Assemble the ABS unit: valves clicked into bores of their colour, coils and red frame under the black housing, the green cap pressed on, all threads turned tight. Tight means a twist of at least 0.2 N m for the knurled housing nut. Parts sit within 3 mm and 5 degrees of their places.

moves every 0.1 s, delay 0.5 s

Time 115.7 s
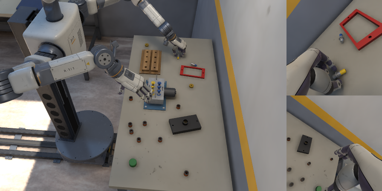C551 R492696411500600500599500484096t515488623i521606624m504606625r487607622l472604602e392650380 L558785569502600509401500517012t515472624i515434625m507456572r490460565l478460558e476699617

L499503495520500497500i499500500m500500501e514501474
L499503495520500496500e512510476
L499503494520500496500e511515476
L499503495519500497500
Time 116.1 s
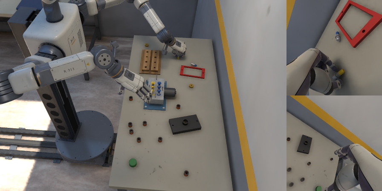C551 R492696411500600500599500484096t515488623i521606624m504606625r487607622l472604602e391650380 L558785568506593536401500517012t515473624i515434625m506457574r490460566l479460559e482698610

L499503495520500497500
L500504496519500497500e508516474
L500505496517500497500e504520480
L499504498511500498500
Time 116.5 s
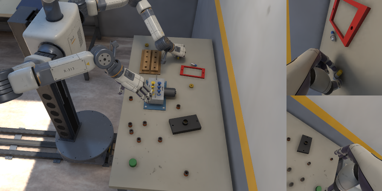C551 R492697411500600500599500484096t515488623i521606624m504606625r487607622l472604602e392650380 L558786567511580559402500518011t514472624i515434625m506457574r490460566l478461560e487699600

hold
hold
Lt501498500i500503500
L500501500501500500500t501495500i501505500
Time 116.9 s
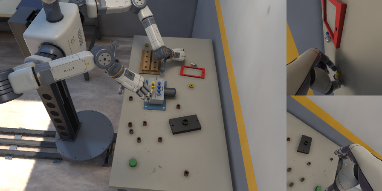C551 R492696411500600500599500484096t515488623i521606624m504606625r487607622l472604602e391650380 L558786566514561578402500518011t515472624i515434625m506457574r490460566l478461560e491705590

L500501500500500500500i501506500
Lt501495500i501506500
Lt501495500i501507500
Lt500495500i501508500
L500501501t500495500i501509499
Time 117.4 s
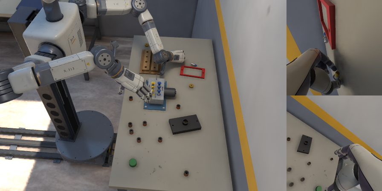C551 R491696411500600500599500484096t515488623i521606624m504606625r487607622l472604602e391650380 L558787565515556582402500518011t514471624i515434626m506457574r490460566l478461560e492708587

Li501509499
Lt501495498i502509497m500500499r500500499l501500499
Lt501491497i502512496m500500497r500500497l501499498
L500497500499500501500t502487495i503514494l501500497
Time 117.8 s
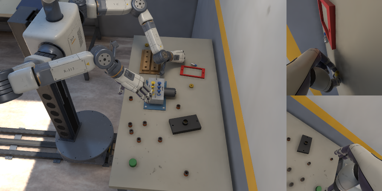C551 R491696411500600500599500484096t515488623i521606624m504606625r487607622l472604602e391650380 L558786565515555582402500518003t515466625i515439626m506457574r490460566l478461560e492708587

L500492500m500500497r500500497l501500497
L500483501496502503500t501488496i502512496m500500497r500500497l501500498
L500475501492504506500t501492498i501509498m500500497r500500497l501500498
L498468499488505509500t501493498i500508498m500500497r500500497l500500498
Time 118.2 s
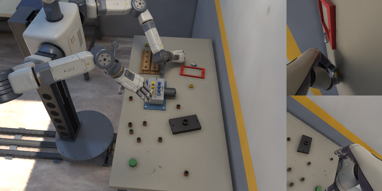C551 R492696411500600500599500484096t515488623i521606624m504606625r487607622l472604602e391650380 L558786565515555582402500518000t515464625i516442627m506456574r490460566l478461560e492708587

L495466494486506510500m500500497r500499498l500499498e490471529
L490471485485507511500
L485479477485508512500t501491498i501509497l500499499
L482485471485508512500t501492498i501508498r500499499
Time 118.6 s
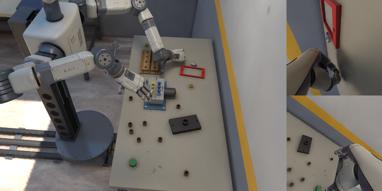C551 R492696411500600500599500484096t515488623i521606624m504606625r487607622l472604602e391650380 L558784565515557581402499519000t515464624i517443626m506456570r490460562l479461556e491706589

L481487470485507512500t501491497i501509497
L480488469485507512500t502490497i502510497m500499499r500499499
L480488469485507512500t502489497i502512496m500499498r500499498l500499499e497493505
L480488468484507512500t502488496i502512496m500499498l500499498e497495505
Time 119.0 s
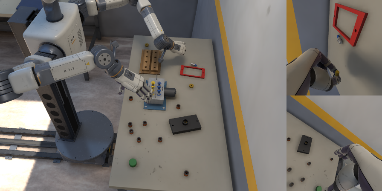C551 R492696411500600500599500484096t515488623i521606624m504606625r487607622l472604602e391650380 L556772562513572568404491528000t515464625i516443627m506456567r490460560l479460554e487696600

L480488469484507512500t502487495i502513495m500500498e498496503
L479490469485508512500t501486495i502514495m500500498r500499498
L481488469485508511500t501487496
L481489469485507512500t501489497i502512496
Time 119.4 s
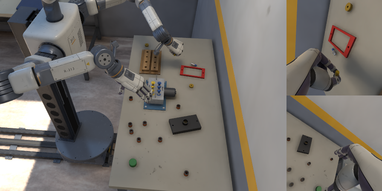C551 R492696411500600500599500484096t515488623i521606624m504606625r487607622l472604602e391650380 L548767550506586550410482540000t515464625i516443627m506456566r490459559l478459553e485693604

L481490469485507512500t502488496i502513495
L480490469485507512500t502487496i502514495
L480490469485507512500
L480490469484507512500e502507496
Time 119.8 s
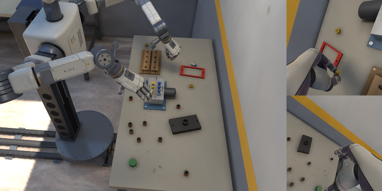C551 R492697411500600500599500484096t515488623i521606624m504606625r487607622l472604602e391650380 L540762536495595531418478554000t515464624i516443626m506455564r490458557l478458551e484691606

L481490468484508512500t502489496i502512496
L481490469485507512500t502490497i502511497
L481492469485507512500t501491497i501509497
L483495472485507512500t501492498r499500500
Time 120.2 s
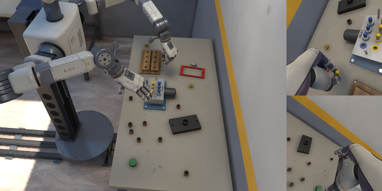C551 R492696411500600500599500484096t515488623i521606624m504606625r487607622l472604602e391650380 L531758523482598512428479566000t515464624i516443626m506455563r490457556l478458551e484693606

L485502476485508511500i501508497m500500501r499500501l501500501
L490514483484507512500m500500502r500500502l501501502
L494525490484507512500m500501503
L499532497486506511500i501508498r500501502
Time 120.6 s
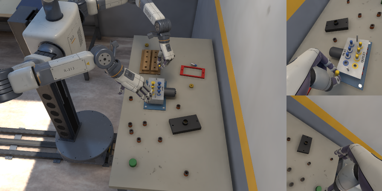C551 R492696411500600500599500484096t515488623i521606624m504606625r487607622l472604602e392649380 L523754510467594495439483577000t516464624i516443626m506455563r490457556l478458551e485697604

L500532500488506509500
L500522500492504506500e498521493
L500509500i502510497
Li502509497
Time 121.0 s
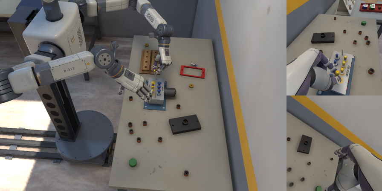C551 R492696411500600500599500484096t515488623i521606624m504606625r487607622l472604602e392649380 L516754499451585480449491586000t515464625i516443626m506455564r490458557l479459552e486707600

Lt500493498
Lt501493498i501508498
L500502500500500499500l500500501
L499505501499500496500
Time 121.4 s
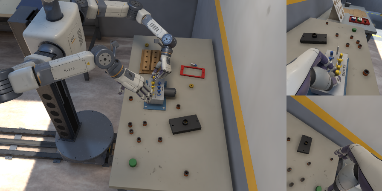C551 R492696411500600500599500484096t515488623i521606624m504606625r487607622l472604602e392649380 L516765498439574471457500590000t516464625i516442627m506456566r490459559l479459553e485720597

L498507501499500496500
L498507501499500497500
L500508501
L501509501
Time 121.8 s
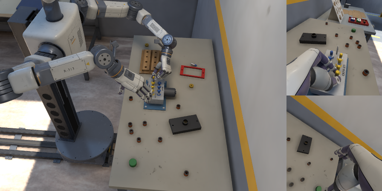C551 R492696411500600500599500484096t515488623i521606624m504606625r487607622l472604602e391650380 L516765498439574471457500590000t515464625i516443627m506456566r490459559l479459553e485720597

L501510500
L498511500t500491498i501509497
L498511500t499491497i501511496r500499499l501500499
L501509502t499490497i501512496m500499498r500499498l500499498
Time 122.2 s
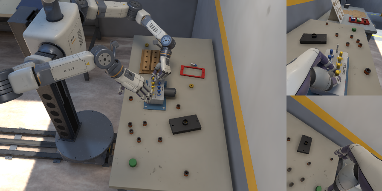C551 R492696411500600500599500484096t515488623i521606624m504606625r487607622l472604602e391650380 L515768498442576470457503590000t515464625i516443627m506456566r490459559l478459554e484721598

L502508502t499489496i502513495
L500508501t498488496i502514495m500499497r500499498l500499498
L498505501t498488496
L498502501
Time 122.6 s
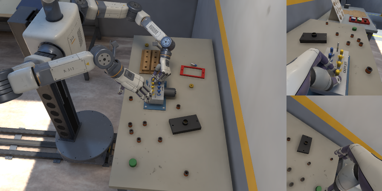C551 R491696411500600500599500484096t515488623i521606624m504606625r487607622l472604602e391650380 L515770498442576469457504590000t517464625i516443627m506456566r490459559l478459554e484723598

L499501501r500500499
hold
hold
L499501501t499491497i502511496
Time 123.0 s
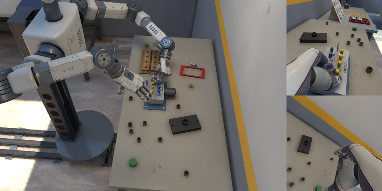C551 R491696411500600500599500484096t515488623i521606624m504606625r487607622l472604602e391650380 L516771498442576469457504590000t518463624i516443626m506455564r490457557l478458552e484723597

L500499501t500497499i501504499
L500493501t500501500i500499500
L500487500t500503500i499497500
L500481500500499500500t501505500i499495500
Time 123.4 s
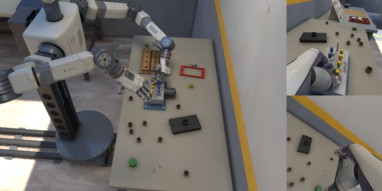C551 R492696411500600500599500484096t515488623i521606624m504606625r487607622l472604602e392650380 L515770498442576470457504590000t517463624i516443626m506455563r490457556l478458551e483723598

L500477500501498499500t500506500i499494499m500502503r500500503l501502502
L500470501503496497500t500503500i500497499m500501503r500501504l501503503e503477509
L503466503506494495500t499500500m500501507r500502507l501502506e502470512
L516474514508491492500i500501500m500500504r500501504e500470514
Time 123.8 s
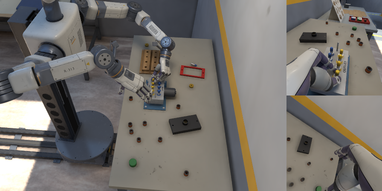C551 R492696411500600500599500484096t515488623i521606624m504606625r487607622l472604602e391650380 L515770498442576470457503590001t516464625i516442627m506455563r490457556l478458551e483723598

L529491525509489491500t499499500r500499503e498478512
L539506533509489491500m500500502r500500502l500500502e496487511
L542513535509489492500m500500502l500500502e497492507
L543517536509490492500m500500502e498494505
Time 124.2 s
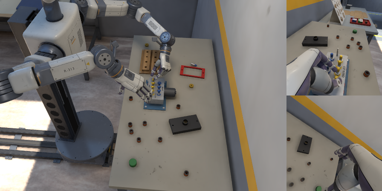C551 R492696411500600500599500484096t515488623i521606624m504606625r487607622l472604602e391650380 L515761498444577470455502589009t516470625i515437626m506456565r490458558l479460553e484717600

L543517535509490491500m500500502r500501501l500500501
L543517535509490491500m500500502r500501501
L543516535509489491500m500500502r500501501
L542517535509489491500m500500502r500500501
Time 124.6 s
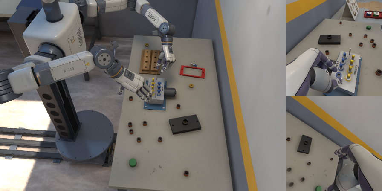C551 R491696411500600500599500484096t515488623i521606624m504606625r487607622l472604602e391650380 L525755507458586472443498582007t515469625i515437626m506456570r490458563l479461558e483708605

L542518535509489491500
L543518535509490491500e506499491
L543517534509490491500
L543516534509490491500
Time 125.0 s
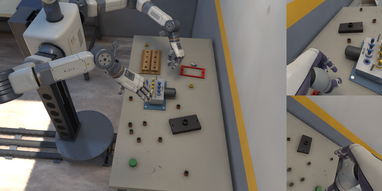C551 R492696411500600500599500484096t515488623i521606624m504606625r487607622l472604602e391650380 L543762521471593478432496573007t515469625i515437626m507457572r490460565l479461559e483707607

L540517533509490492500
L535515529508491493500
L528512522506493494500
L516507512503496496500
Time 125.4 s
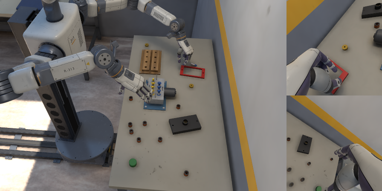C551 R492696411500600500599500484096t515488623i521606624m504606625r487607622l472604602e391650380 L561770536485598487421496561007t515469625i515437626m507457574r490460566l479461559e484707605

L506503504
hold
hold
hold
